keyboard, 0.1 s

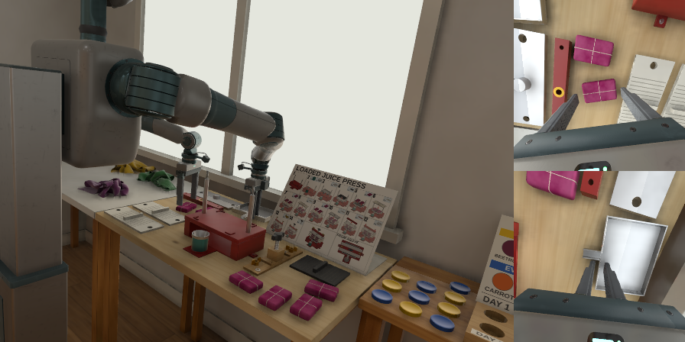R 46 522 1439, 0 100 0, 53 1 85, 22. L -248 496 1469, 0 100 0, -35 0 -94, 102. Base. Camera 542, 3 22 97, 99 -11 0

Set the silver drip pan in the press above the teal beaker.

-
